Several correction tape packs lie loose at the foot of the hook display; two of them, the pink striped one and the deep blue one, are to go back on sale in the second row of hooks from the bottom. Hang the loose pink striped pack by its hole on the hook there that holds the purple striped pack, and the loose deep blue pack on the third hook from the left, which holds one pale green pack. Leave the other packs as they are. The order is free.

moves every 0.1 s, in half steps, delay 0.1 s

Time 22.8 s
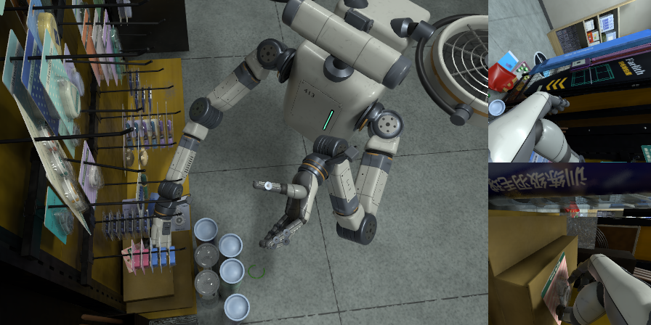C564 R440818322431564466544500410026t515518624i514574625m506544568r490540561l479539555e486758415 L521684310408477468478462590096t515512623i521394624m504394625r487393622l472396602e587740322

Rm500500497r500500497l500500498
R503498501
R510482505m500500497r500501497l500501498
R517466513498502501500
R526458527499504504500e518544559
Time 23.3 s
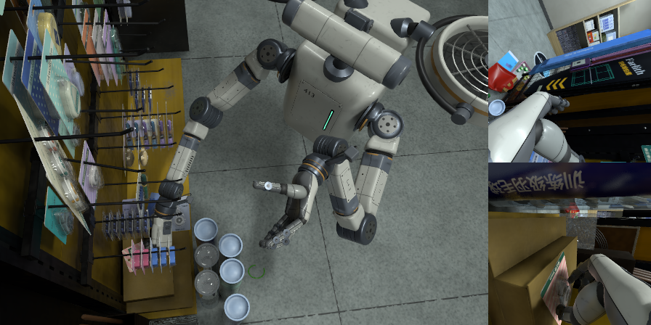C564 R442815323431564466545500410026t515518624i514574625m506544565r490540558l479540552e486761420 L521684310408477468478462590096t515512623i521394624m504394625r487393622l472396602e587740322

R534456544501506508500m500501498r500501499l500501499e529552568
R535448566506510511500e529544575
R536442583512516511500
R541436592518520511500r499501499l500501499
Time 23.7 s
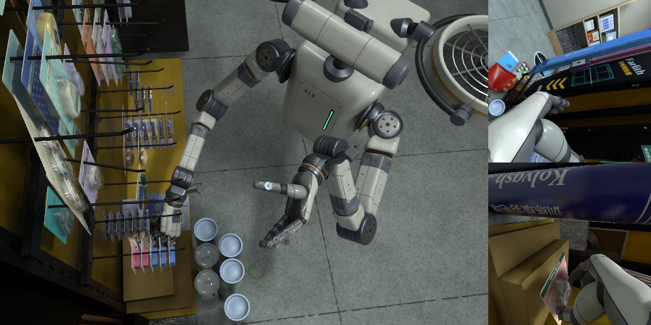C564 R449805334426561471540504408026t515518624i514574625m506545563r490541557l479541551e492770436 L521684310408477468479462590096t515512623i521394624m504394625r487393622l472396602e587740322

R545432590520522510500
R557428582518522511500
R572428569515520514500r500502499
R586426547508518518500
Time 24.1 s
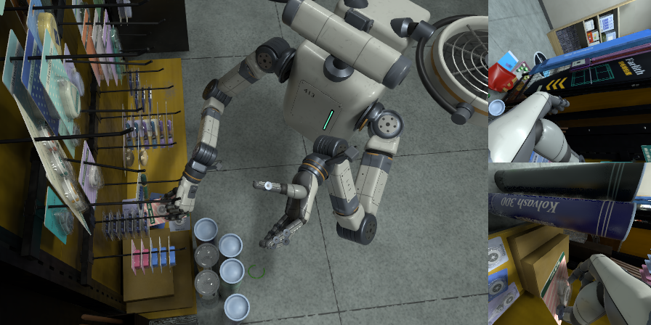C564 R460790353419557490524518405026t515518624i514574625m506545563r490542556l478542551e496773444 L521684310408477468479462590096t515512623i521394624m504394625r487393622l472396602e587740322

R597424524505516521500
R597428501499510523500
R597428482494504525500
R590436472491498524500t501528492
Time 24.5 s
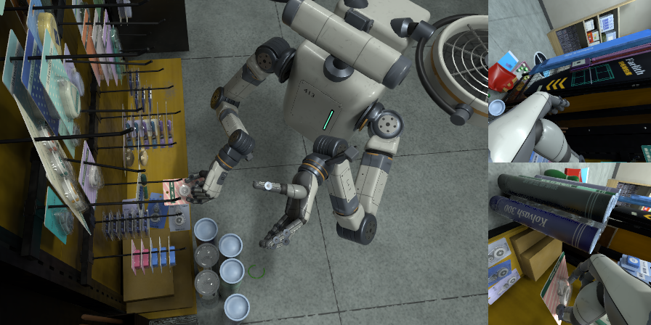C564 R480773357410543499512521403026t515518624i514574625m506545563r490543555l478542550e503777434 L521684310408477468478462590096t515512623i521394624m504394625r487393622l472396602e587740322

R581444466491496522500
R569454468491494518500
R557460474491494516500
R545468478492494513500
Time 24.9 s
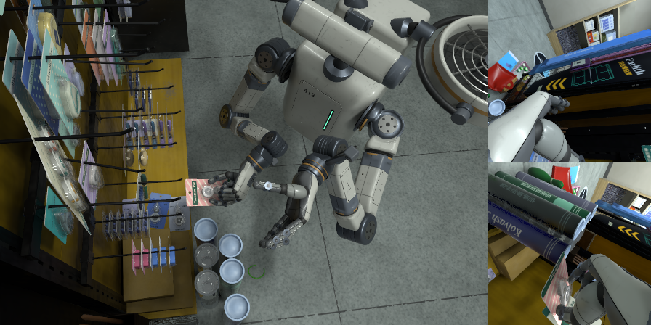C564 R496761351405529493512516402026t515518624i514573625m506545563r490543555l478542550e510778422 L521684310408477468478462590096t515512623i521394624m504394625r487393622l472396602e587740322

R539476483493494511500
R524486490496496506500
hold
hold
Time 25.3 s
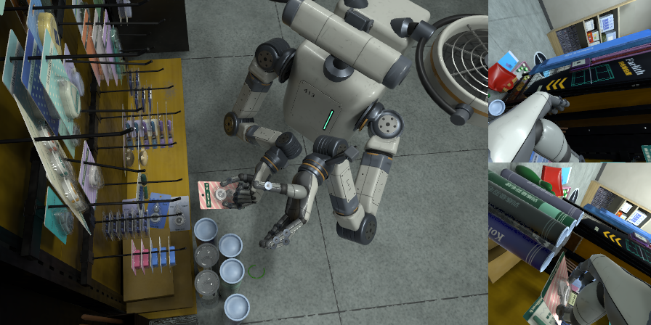C564 R503756347403522489514512402026t515518624i514573625m506545563r490543555l478542550e512778418 L521684310408477468478462590096t515512623i521394624m504394625r487393622l472396602e587740322

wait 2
R500498500 L500498500
R500492500e498492501 L500492500e500492500
R500480500e498480501 L500480500e500480500
R500466500e499466503 L500466500e500466500
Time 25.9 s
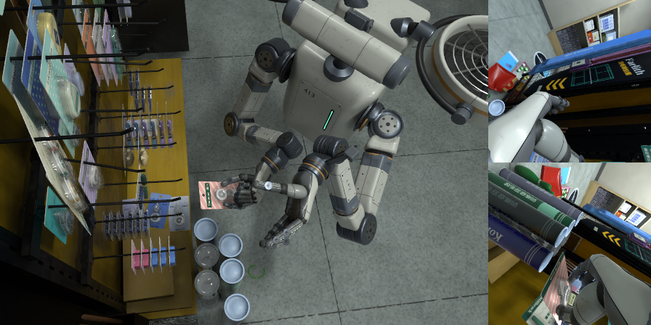C564 R503755347403522489514512402026t515518624i514573625m506545563r490543555l478542550e512776418 L521682310408477468478462590096t515512623i521394624m504394625r487393622l472396602e587738322

R500456500e500458500 L500456500e498456501
R500448500e501456496 L500448500e496450499
R500450500e501456496 L500450500e496450499
R500450500e501456496 L500452500e497452499
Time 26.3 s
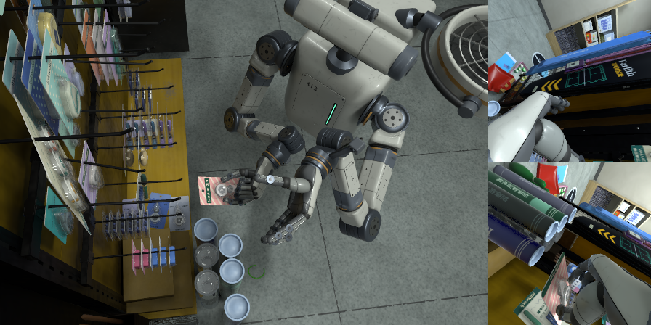C564 R503745347403522489514512402026t515518624i514573625m506545563r490543555l478542550e512766417 L521672310408477468479462590096t515512623i521394624m504394625r487393622l472396602e586727322

R500456500e499458498 L500456500e500456500
R500462500e499460503 L500460500e500460500
R500462500e499460503 L500462500e500462500
R500458500e501460502 L500460500e500460500
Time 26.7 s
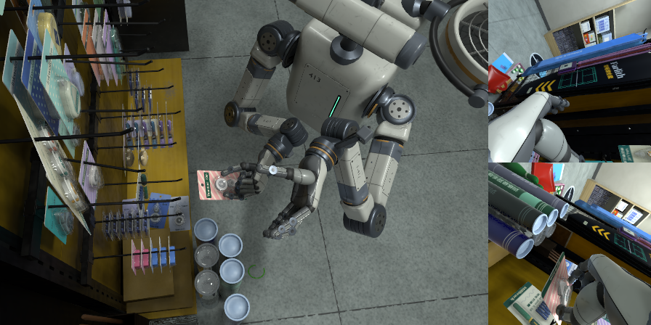C564 R503735347403522489514512402026t515518624i514573625m506545563r490543555l478542550e512757417 L521663310408477468478462590096t515512623i521394624m504394625r487393622l472396602e586718322

R500458500e501458502 L500460500e500460500
R500458500e501458502 L500458500e500458500
R500460500e498458501 L500458500e500458500
R500458500e500458500 L500456500e500456500
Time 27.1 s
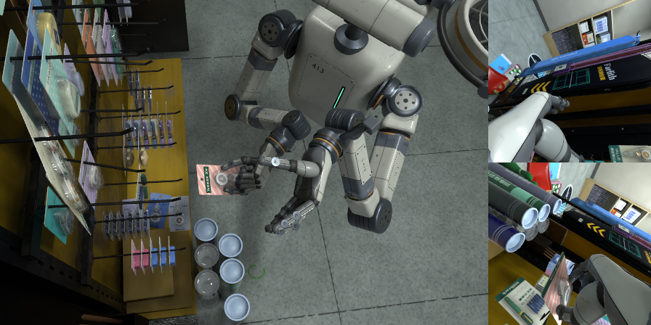C564 R503726347403522489514512402026t515518624i514573625m506545563r490543555l478542550e512748417 L521654310408477468478462590096t515512623i521394624m504394625r487393622l472396602e586709322

R500458500e500458500 L500458500e500458500
R500460500e499458503 L500462500e502460499
R500470500e499460509 L500470500e507468502
R500482500t500528493e499474509 L500482500e507480502
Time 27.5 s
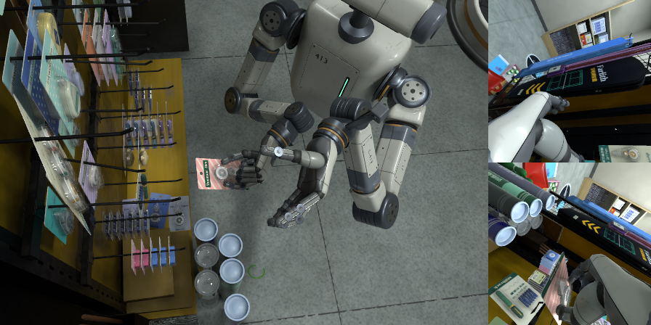C564 R503717347403522489514512402026t515518624i514573625m506545563r490543555l478542550e512739418 L521645310408477468478462590096t515512623i521394624m504394625r487393622l472396602e587701322

hold
hold
hold
hold
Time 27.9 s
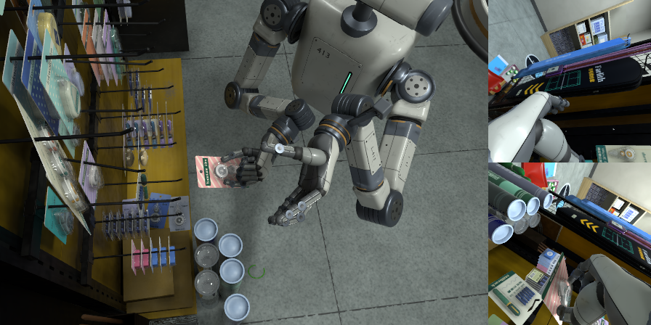C564 R503716348403522489514512402026t513518624i514573625m506545563r490543555l478542550e512738418 L521644310408477468478462590096t515512623i521394624m504394625r487393622l472396602e587700322

hold
R496478489495502510500
R492454475492504522500
R489434468489508531500
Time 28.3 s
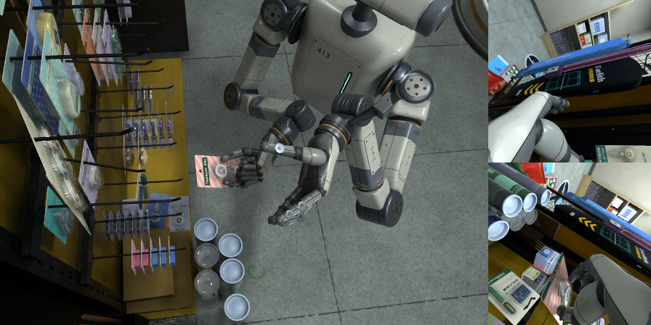C564 R502711345402514490512510401027t513518624i514573625m506545563r490543555l478542550e511736415 L521644310408477468478462590096t515512623i521394624m504394625r487393622l472396602e587700322

R490418463487512536500
R488408460486514541500t503529493
R488402458488516544500
R488400458486518547500
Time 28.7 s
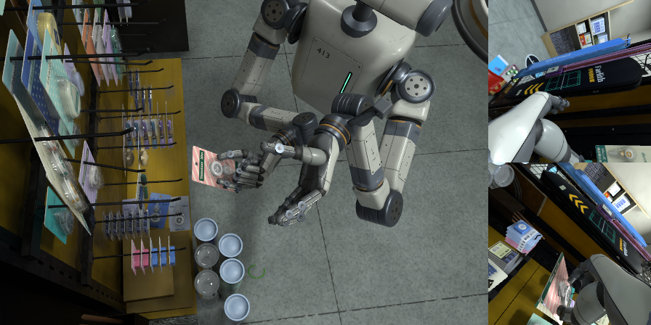C564 R499691337401484500499502400027t513518624i514573625m506545563r490543555l478542550e510728402 L521644310408477468478462590096t515512623i521394624m504394625r487393622l472396602e587700322

R490402457486518545500e477442444
R487412454488516544500e466428448
R481420445491514543500e461418454
R471444440501510534500e468428467
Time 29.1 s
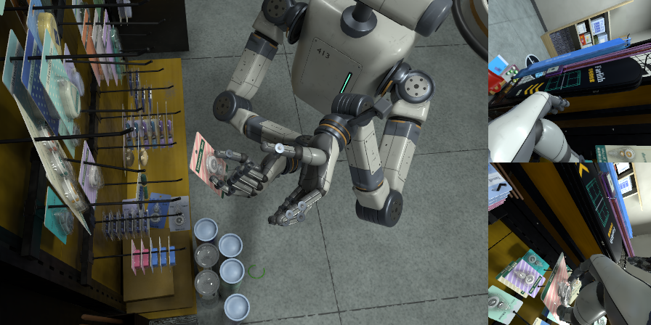C564 R496668326415451517486490401027t513518624i514573625m506545563r490543555l478542550e504713391 L521644310408477468478462590096t515512623i521394624m504394625r487393622l472396602e587700322

R462466439508504523500e477448480
R451484455511500513500
R446496476508500506500
R451502491
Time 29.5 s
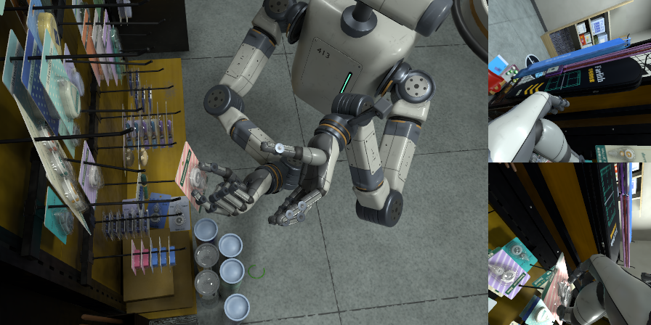C564 R486665318420442516485494401027t513518624i514573625m506545563r490543555l478542550e499706389 L521644310408477468478462590096t515512623i521394624m504394625r487393622l472396602e587700322

R461502496502498499500
R479500501
R492500501
hold
